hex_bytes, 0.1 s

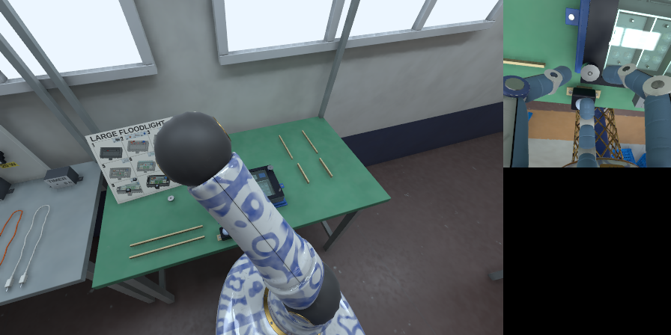R -127 681 424, -1 100 1, 100 1 -10, 39, tips 0 -27 147, 24 13 146, -24 14 147. Base. Camera 1605, 0 77 64, 100 0 0

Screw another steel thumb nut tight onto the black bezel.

83E752806803802620B93800800800800800800800800800800800800
